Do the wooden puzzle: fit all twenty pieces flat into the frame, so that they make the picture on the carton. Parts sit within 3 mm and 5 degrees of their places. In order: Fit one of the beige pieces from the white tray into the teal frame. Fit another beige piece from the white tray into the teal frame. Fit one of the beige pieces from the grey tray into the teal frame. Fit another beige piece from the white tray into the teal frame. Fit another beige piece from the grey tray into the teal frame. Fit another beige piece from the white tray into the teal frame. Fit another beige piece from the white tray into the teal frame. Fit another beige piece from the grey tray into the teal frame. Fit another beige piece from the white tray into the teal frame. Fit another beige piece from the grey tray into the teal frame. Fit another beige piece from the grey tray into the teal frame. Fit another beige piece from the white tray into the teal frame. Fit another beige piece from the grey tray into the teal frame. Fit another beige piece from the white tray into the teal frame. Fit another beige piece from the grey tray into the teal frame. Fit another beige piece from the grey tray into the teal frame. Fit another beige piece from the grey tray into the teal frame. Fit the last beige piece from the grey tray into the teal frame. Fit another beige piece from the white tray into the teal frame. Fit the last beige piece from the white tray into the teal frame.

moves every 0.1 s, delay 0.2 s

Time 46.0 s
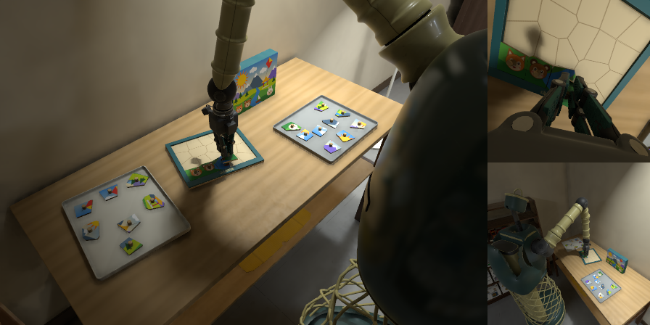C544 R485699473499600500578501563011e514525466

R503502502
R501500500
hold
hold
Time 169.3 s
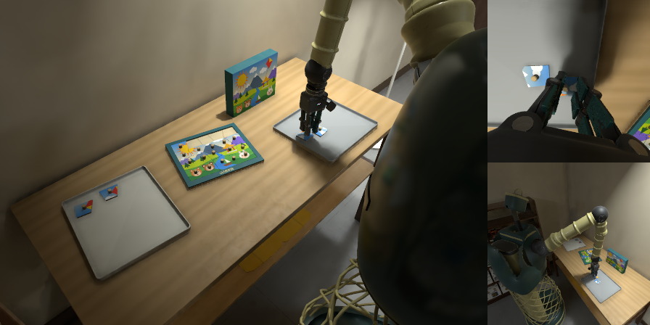C544 R559701504500600500414500450022e581525508

hold
hold
R500505500
R499510500
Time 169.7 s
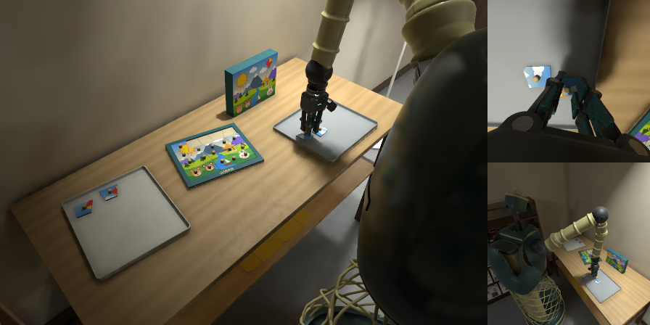C544 R559701504500600500414500450022e581525508

R500512500
R500512500
R500508499
R500503499
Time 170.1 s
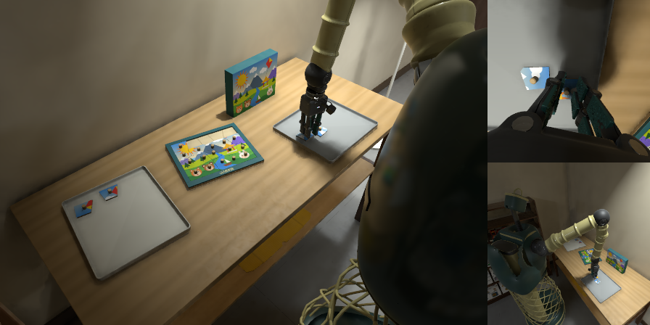C544 R559705504500600500414500450022e585531512

hold
R500500499
hold
hold
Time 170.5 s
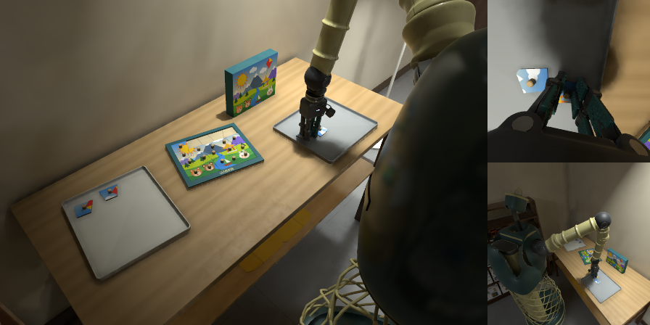C544 R559707504500600500414500450022e586532513

R500499500500500500478
hold
hold
hold
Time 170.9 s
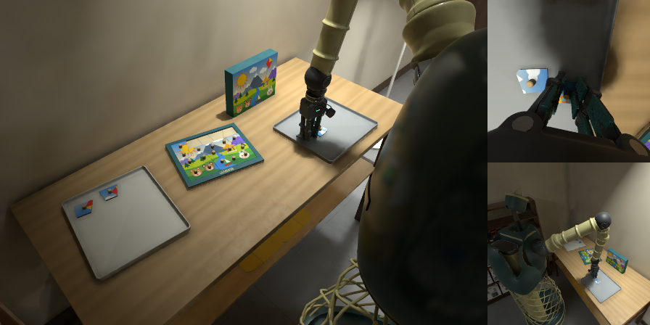C544 R559707504500600500414500450011e586532513

R499498499
R497486499
R494475499500502500500
R485478497500510500500
